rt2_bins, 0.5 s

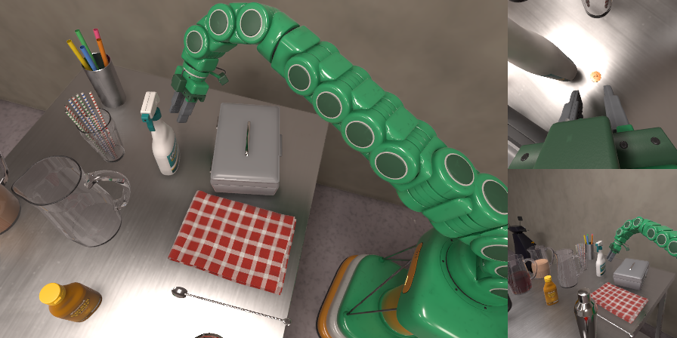R 926 63 978, 18 50 -85, 92 -39 -3, 34. Camera 462 474 1647, 24 -47 -85, -86 -52 4

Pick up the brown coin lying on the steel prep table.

0 144 136 108 131 122 139 162
